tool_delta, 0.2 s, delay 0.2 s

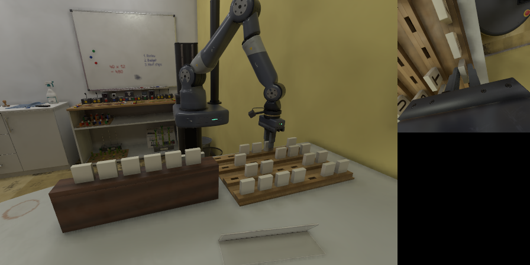R 298 308 718, 0 100 1, -27 -1 96, 21. Base. Camera 359, -1 32 95, 100 3 0

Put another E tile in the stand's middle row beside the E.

R500500500500500500479
